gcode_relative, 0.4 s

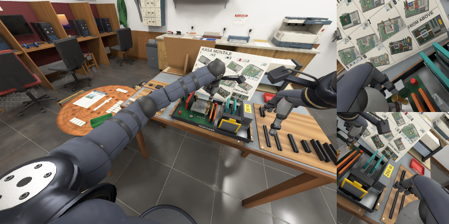R 499 -151 996, 0 0 -100, 100 0 0, 96, tips 15 -12 123, 21 106 124, 4 106 125, -13 107 122, -28 104 102. L 698 48 891, 0 0 -100, -100 -2 0, 3, tips 14 -33 125, 17 -58 126, 7 -44 71, -10 -40 63, -21 -39 58. Base. Camera 125 36 1262, 66 32 -68, 44 -90 0

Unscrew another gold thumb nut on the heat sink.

T2 G91 G1 X0.0 Y0.0 Z0.0 A0.0 B0.0 C0.0 S9.1
T2 M100 (thumb) -3.6 17.5 4.4
T2 M100 (index) -3.0 -18.4 4.7
